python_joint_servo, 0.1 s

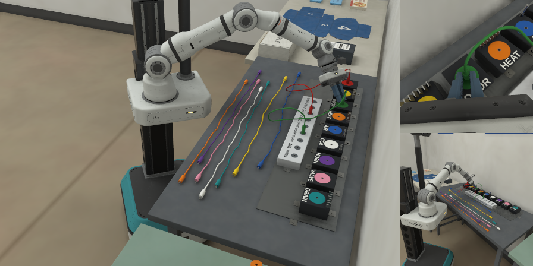R joints -77 56 63 -51 50 92, 358 720 78, 66 19 -73, 28 -96 0, 12. Torso joints 479. Base. Camera 1651 -252 994, -78 21 -59, 26 96 0
arm.servo_j([-1.351, 0.983, 1.098, -0.897, 0.876, 1.604])
arm.gripper.move(0.012)
torso.move(0.479)
base.move(0.000, 0.000, 0.000)

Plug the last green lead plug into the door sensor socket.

arm.servo_j([-1.351, 0.984, 1.097, -0.899, 0.876, 1.605])
arm.gripper.move(0.029)
